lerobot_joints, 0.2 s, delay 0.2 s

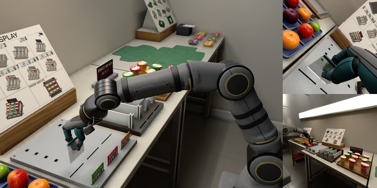R joints -6 23 20 83 -31 44 39, 572 178 898, 0 0 -100, 100 0 0, 0, tips 13 32 104, 17 43 105, 4 43 105. Torso joints 378. Base. Camera 135 700 1401, 36 -82 -45, -91 -41 2
{"j1.pos": -6.5, "j2.pos": 22.7, "j3.pos": 20.2, "j4.pos": 82.6, "j5.pos": -30.6, "j6.pos": 44.2, "j7.pos": 38.8, "grip.pos": 0, "thumb_x.pos": 12.8, "thumb_y.pos": 31.8, "thumb_z.pos": 103.8, "index_x.pos": 17.4, "index_y.pos": 43.0, "index_z.pos": 105.1, "middle_x.pos": 3.8, "middle_y.pos": 43.4, "middle_z.pos": 105.0, "t1.pos": 377.9, "forward.pos": 0.0, "left.pos": 0.0, "turn_left.pos": 0.0}

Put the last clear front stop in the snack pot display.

{"j1.pos": 5.4, "j2.pos": 11.7, "j3.pos": 20.1, "j4.pos": 90.4, "j5.pos": -20.8, "j6.pos": 42.5, "j7.pos": 22.6, "grip.pos": 0, "thumb_x.pos": 13.6, "thumb_y.pos": 40.5, "thumb_z.pos": 100.8, "index_x.pos": 16.9, "index_y.pos": 37.4, "index_z.pos": 102.8, "middle_x.pos": 3.8, "middle_y.pos": 40.0, "middle_z.pos": 103.8, "t1.pos": 377.9, "forward.pos": 0.1, "left.pos": 0.0, "turn_left.pos": 0.0}
